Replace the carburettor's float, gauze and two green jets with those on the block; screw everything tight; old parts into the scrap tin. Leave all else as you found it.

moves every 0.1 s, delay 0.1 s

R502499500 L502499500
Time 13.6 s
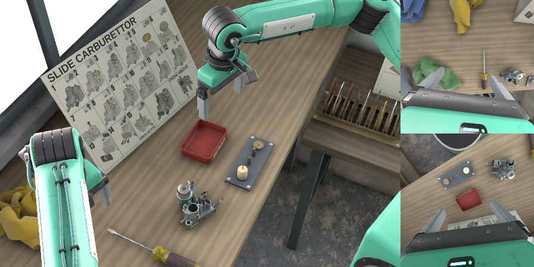C550 R513714453500600500431500427110e599670489 L443714377500600501569499572110e472672288

B499504501
B498515505
L500499498 B496530510
B494543514
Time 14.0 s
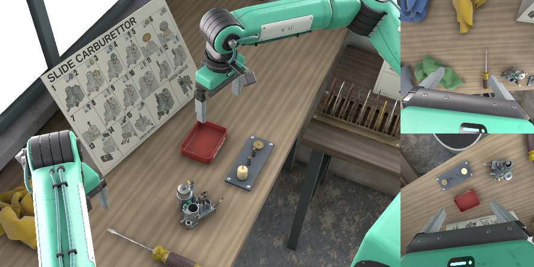C550 R509714448500600499432499426110e593670483 L440713370500600500568500573110e469672281

B493552517
R499499497 B492557519
B492557519
B493551517
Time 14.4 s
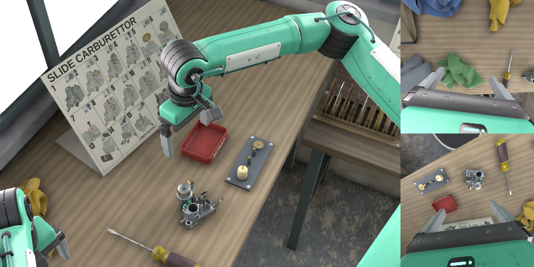C550 R489714420501600500436500423110e572670462 L424714339500600501564499577110e459672253

B494542514
B496530510
B498515506
hold
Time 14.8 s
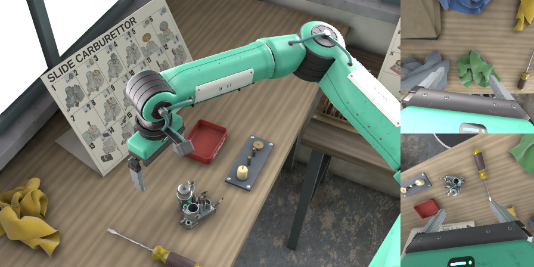C550 R479713405501600500439501421110e561670450 L417714322500600501562499579110e454672237

hold
hold
hold
hold
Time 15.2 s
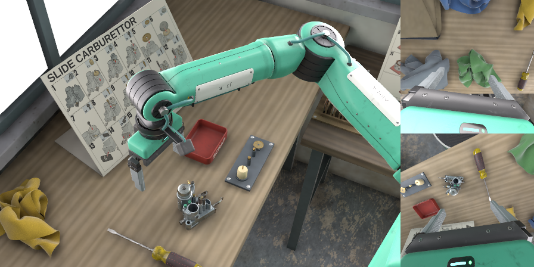C550 R479714406500600500439500421110e561670449 L417714322500600501562499579110e454672237

hold
hold
hold
hold
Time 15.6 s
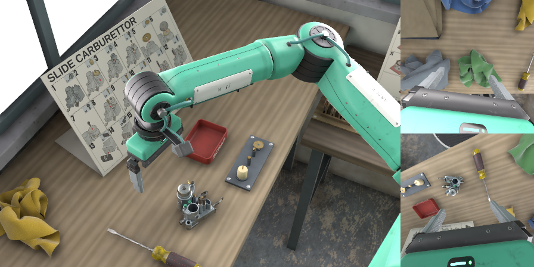C550 R479714405500600500439500421110e561670449 L417714322500600501562499579110e454672237

R503504489500498500460 L508492504504502498460
R505510478500496500460 L516483508509505496460
R507515468500494500463 L522476510512507494462
R508517463500493501500 L525473512514507493500
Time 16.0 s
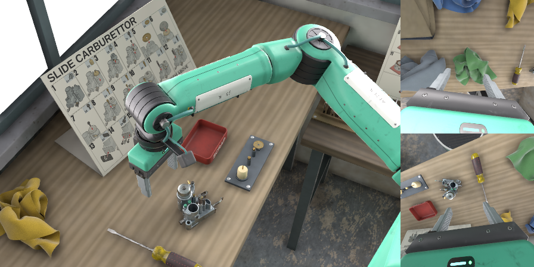C550 R480718397501600500443500418060e558672448 L423708325506599512566487574064e455673235

R509520461500492501500 L527472514515508492500
R509523463500492500500 L527471515516508492500
R507530469500494500500 L527470515516508492500e502500496
R505536477500496500500 L527470514515508492500e502500496
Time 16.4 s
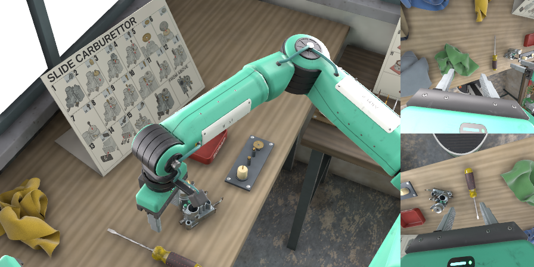C550 R483728381500600501452500412060e553676444 L434696331520593532571464560064e457673231

R503539488 L527470514515508492500e501502497
R502537496499499501500 L527471514516508492500e501502497
R502531500 L527471513515508492500e500503498
R502522501500500500500 L525472511514507493500e499503500
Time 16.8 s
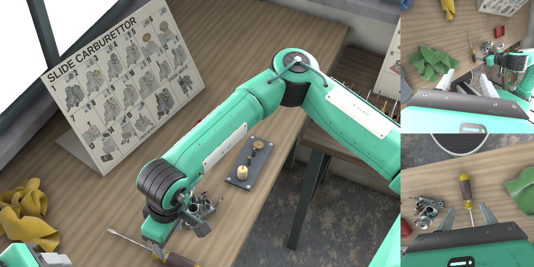C550 R484745378500600500454500411060e551685444 L445683337535580549572444541064e457674230

R501511500 L520477509511506494500
L515483506509505496500
L509490504505503498500
hold
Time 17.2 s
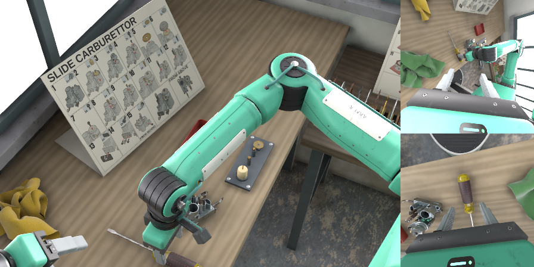C550 R484748378500600500454500411060e550686444 L451676339543571556571435528064e457675229

hold
L502499500
hold
L502499500
R502499500 L502499500
R502498500 L503499500
R502498500
hold
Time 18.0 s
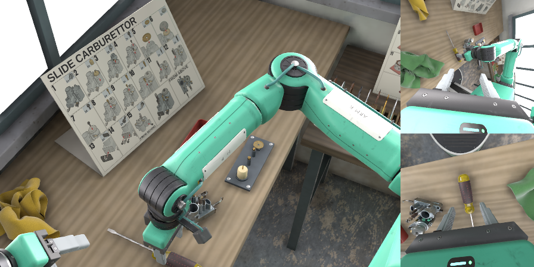C550 R484747378500600500454500411060e550686444 L452676339544571556571435528064e457675229

hold
R502512499
R503523499
R503524499 L502499501
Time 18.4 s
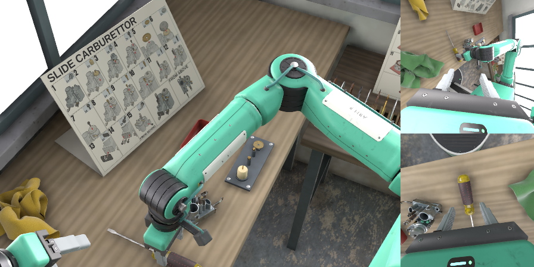C550 R484752378500600500454500411060e550689444 L452676339543571556571435528064e457675229

R501520499
R501517499
R501514500
R502508500
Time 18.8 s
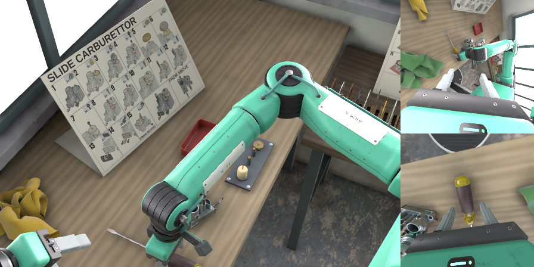C550 R484760378500600500454500411060e549693444 L452676339543571556571435528064e457675229

hold
hold
R501499501
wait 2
R501499500500500500460
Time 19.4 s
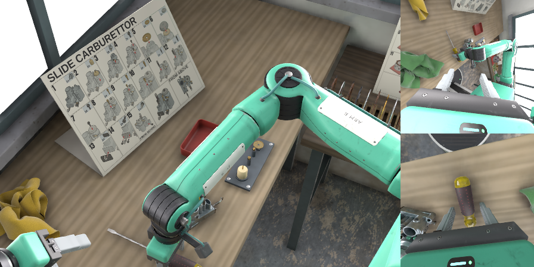C550 R485761378500600500454500411060e549694444 L452676340543571556571435528064e457675229

R501499500500500500460
R501499500500500500460
R501499500500500500467
hold
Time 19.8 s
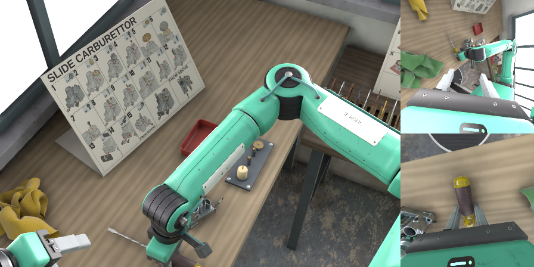C550 R484761378500600500454500411032e549694444 L452676340543571556571435528064e457675229

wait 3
R502490500
R502480500
R501474500
R501471500
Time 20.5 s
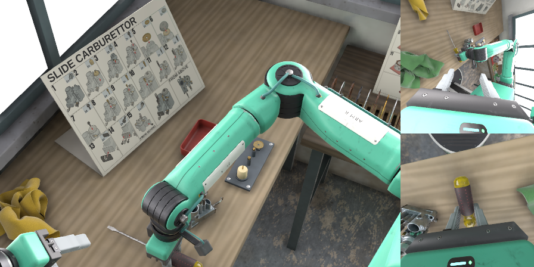C550 R485756378500600500454500411032e550690444 L452676340544571556571435528064e457675229

R501464500e502479499
R502457500499501500500
R503455501496506500500
R504460502493512499500
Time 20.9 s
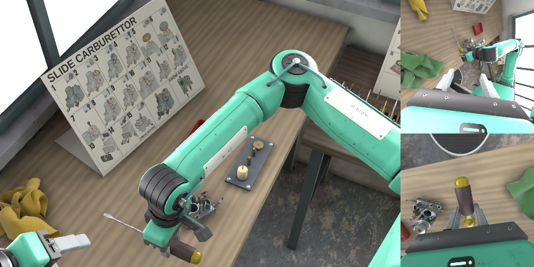C550 R485740378500600499453499412032e552681445 L452676339544571556571435528064e457675229

R504469503492516498500
R504477504492516498500
R504482503491516498500
R504484503491516498500
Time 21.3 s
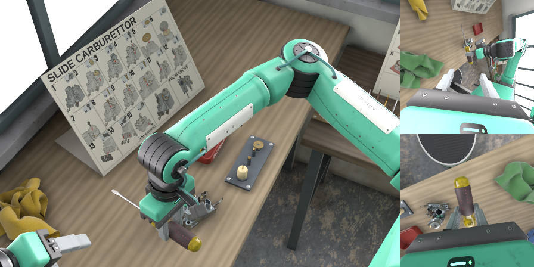C550 R486728379501599487434491425032e556679448 L452676340544571556571435528064e457675229

R504486503491517498500
R504487503491517498500
R504488503491516499500
R504488503491516499500e512500509 L503499502
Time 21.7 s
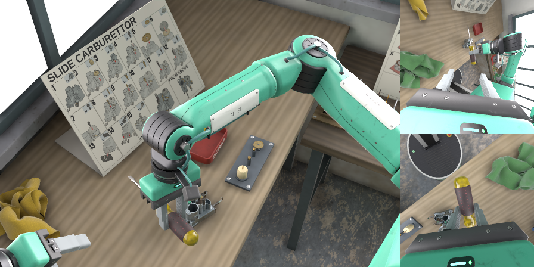C550 R487722380499596474417484446032e561681453 L452676340543571556571435528064e457675229

R504488503491516498500 L510499510
R503488503492516498500 L517499520
R503489504491516498500 L524500530
R503488504491516498500 L529500536e493488523
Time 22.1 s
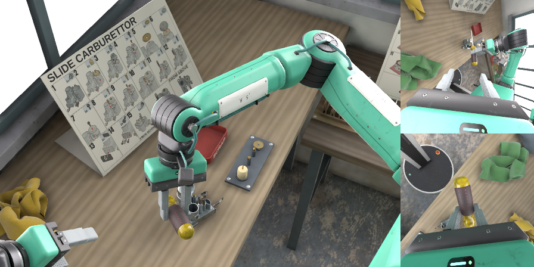C550 R488717381494593463406482470032e567681457 L456676345543571556571435528064e455673234

R503488504491516498500 L532500538e494485525
R503488503491516499500 L532499538e493488527
R503488503491517499500 L531500537e493489530
R503488504491517498500 L529502536e494489530
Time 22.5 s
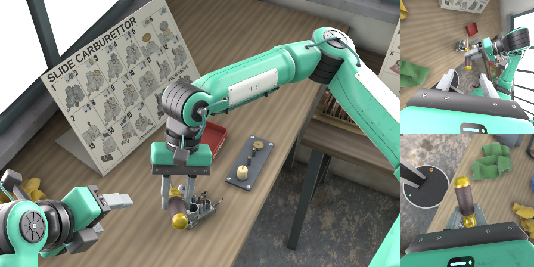C550 R489713383486587453402482497032e574682461 L469676362544571555571435528064e453667246

R503487505491516498500 L526506532e495492526
R503487504492516498500 L523510527e496495523
R502488503492516499500 L518514521e496499518
R502488504491516499500 L514516516e496502514
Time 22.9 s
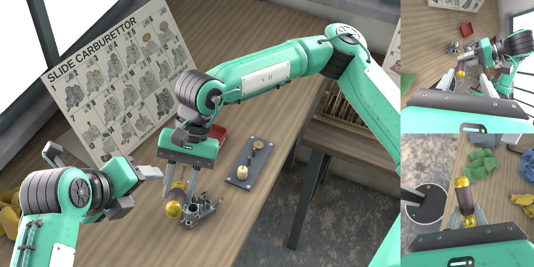C550 R489708385476581447404486523032e581681464 L480680375544571555571435528064e451664255

R502488504491516498500 L512517514e497501512
R502488505491516498500 L512517513
R502488504492516499500 L512516512
R502489504492515499500 L511514511
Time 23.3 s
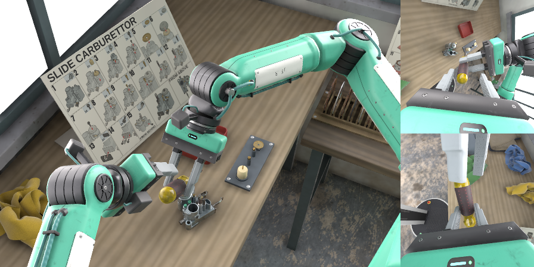C550 R489703387464575444412494547032e588680467 L484688381544571555571435528064e450665260

R502491503493512499500 L506508507
R502493503495508499500
R501495501498504500500 L501499499
hold
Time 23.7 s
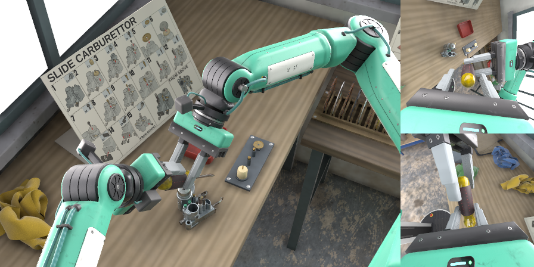C550 R490700389457571444421500561032e591680468 L486691384544571555571435528064e450665262

R501499499500500500500
hold
hold
hold
L501499499
R501499499
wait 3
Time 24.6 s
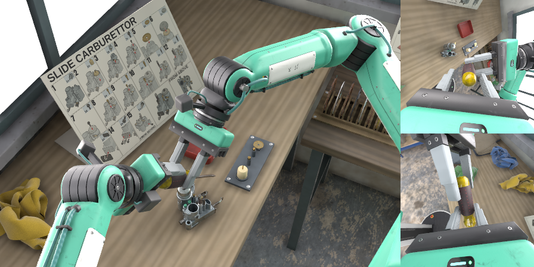C550 R490700388456571444421500561032e591680468 L486691384544571555571435528064e450665262

L503502502
L506505505
L508507507
L508506507
L507506507
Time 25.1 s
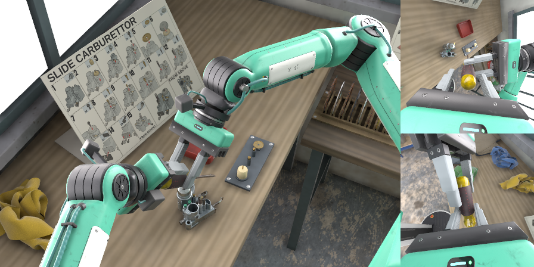C550 R490700388456571444421500561032e591680468 L489693386544571555571435528064e449665265

L507506506
L505503503
hold
hold
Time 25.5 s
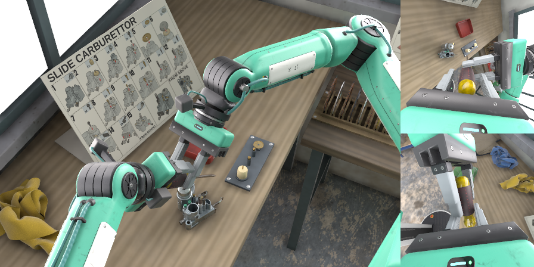C550 R490700388456570444421500561032e591680468 L490695388544571555571435528064e449666267

L501499500500500500460
L501500500500500500460
L501500500500500500460
L502500500500500500466
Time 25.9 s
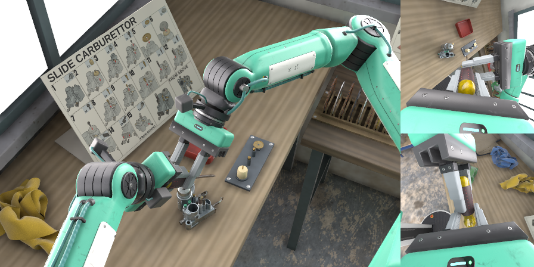C550 R490700388456571444421500561032e591680468 L490696388544571555570435528031e449666267

L502499500
hold
hold
R500499499500501500525
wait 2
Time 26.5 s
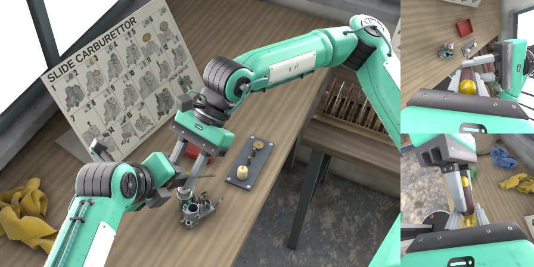C550 R490700388456571444421500562057e591680468 L490696388544571555570435528031e449666267

hold
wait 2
R507490506500500500540 L496497492497500504500
R513481514500500500540 L490494485493501507500e505486497
R519478522500500501534 L486492479489503510500e507482498
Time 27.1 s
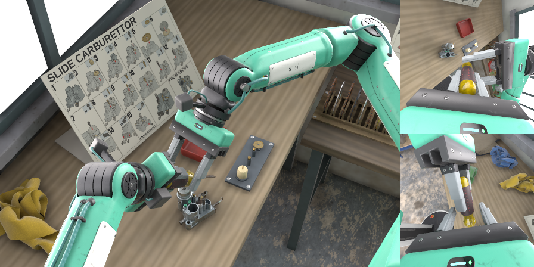C550 R491697390456571444422500562077e594679468 L489695386541574553573438530031e450663266

R520483526499501502500 L484492477487504511500e507482501
R515506524497504503500 L484492479488507512500
R507531518496506504500e527521508 L486492483490511511500
R504545514495507505500 L490495489492514509500
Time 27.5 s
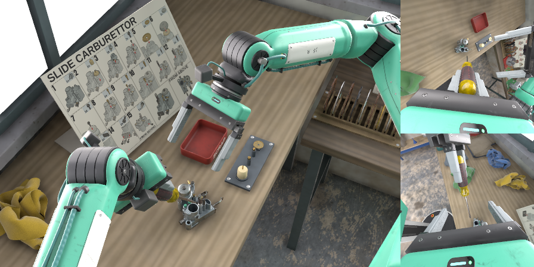C550 R498696400451567444424499565100e607684472 L482692377532588536584456532031e453656266

R503545513495507505500 L494496494495516508500
R504545513495507505500 L498496498497518507500
R503544513495507505500 L499497500498518505500
R503545513495507505500 L500498502499518504500e500500518
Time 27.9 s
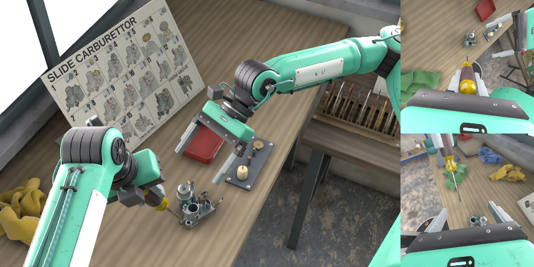C550 R499716406441559445431499573100e618696474 L479691376529593523594468512031e453656273

R503545513496506505500 L501498504499519503500
R504541513496506505500e519520499 L501498504500519503500
R503538511496506504500 L502499504500518502500
R503530508497505503500 L502498504500518502500e500501518
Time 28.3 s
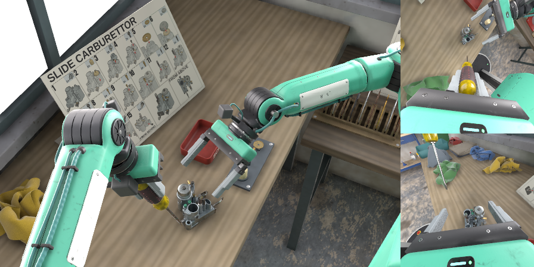C550 R500735413432551447439499579100e626706473 L479690377530595513595472486031e453656280

R502522506498504503500 L501498504500518503500e501499519
R501511503 L501498504500518503500e501501518
R501504500 L501498504500519502500e502502519
L500498504500519502500
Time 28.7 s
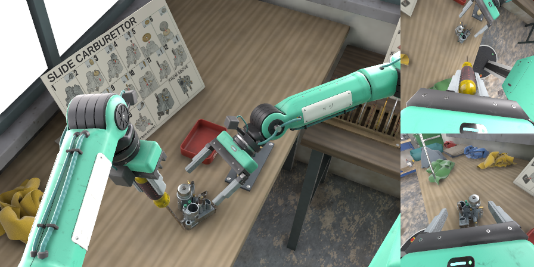C550 R500743415428547449442500582100e629709473 L480690380529596505588476460031e453656287

L501499504500518503500
L501498504500518503500
L501498504500519502500
L500498505500519502500e504499517
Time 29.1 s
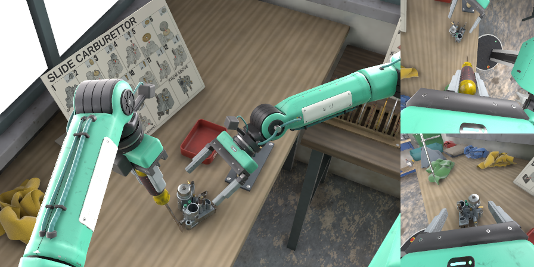C550 R501743415428547449442500582100e629709473 L480689382525597497575479437031e454657294

L500498505500518503500
L501498504501518503500
L501498504501518502500
L500498505501518502500e505498514
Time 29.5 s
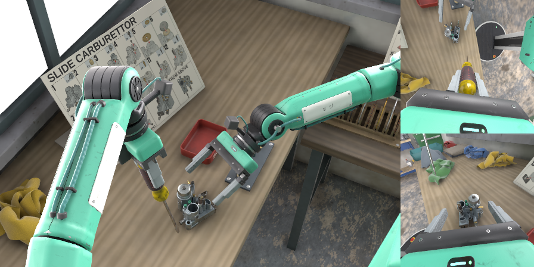C550 R501743415428547449442500582100e629709473 L480689385520598491555481418031e456657300

L500498505501519502500e508490511
L501498505501519502500e508491510
L500498505501518501500e506496511
L499499505502518501500e507493509
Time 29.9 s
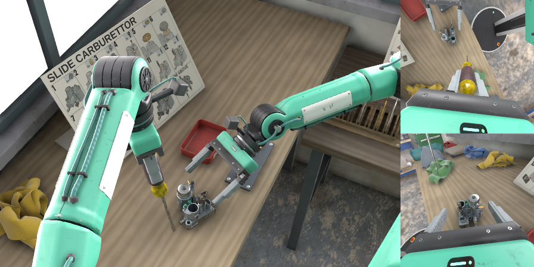C550 R501743415428547449442500582100e629709473 L480689387514598487530484406031e459654304

L500498505502519501500e507492507
L501497504502519501500e505496509
L501497505502518501500e503500509
L500498506503518500500e505495507
